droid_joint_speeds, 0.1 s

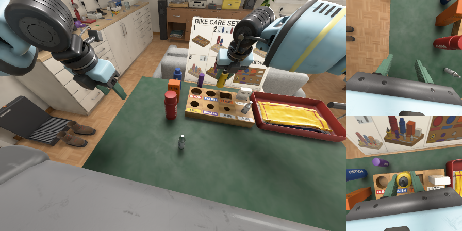R joints 131 19 -99 71 -94 74 -133, 680 -104 123, 37 3 -93, 11 -99 1, 34. L joints 140 64 -92 127 95 -89 55, 445 269 159, 26 -4 -97, -14 -99 0, 60. Torso joints 381. Base. Head 12 52. Camera 197 16 416, 60 13 -79, 21 -98 0

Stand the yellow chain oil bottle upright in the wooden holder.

[0.08, -0.06, 0.01, 0.46, -0.06, 0.09, 0.44, 0.71, 0.00, 0.01, 0.00, 0.00, 0.00, 0.00, -0.01, 0.46, 0.000, 0.000, 0.000, 0.00, 0.00, 0.00]
